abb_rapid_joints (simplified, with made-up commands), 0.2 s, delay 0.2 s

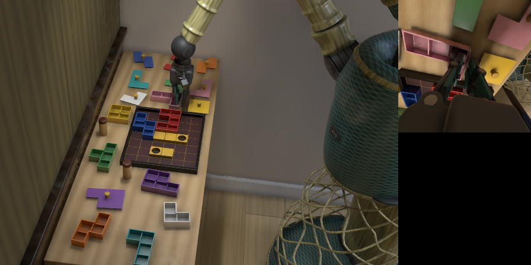R joints 150 27 -12 120 -35 -29 122, 586 -453 31, 0 0 -100, -91 42 0, 15. Torso joints 541. Camera 1086 1117 1291, -27 -71 -65, -95 29 7
MoveAbsJ [150.1,26.7,-12.3,119.7,-35.1,-28.7,121.9], v10, fine, tool0;
g_MoveTo 15.0;
Set_torso [541.1];

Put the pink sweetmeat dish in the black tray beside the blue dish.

MoveAbsJ [150.3,26.5,-12.6,120.0,-35.3,-28.0,122.0], v10, fine, tool0;
g_MoveTo 0.0;
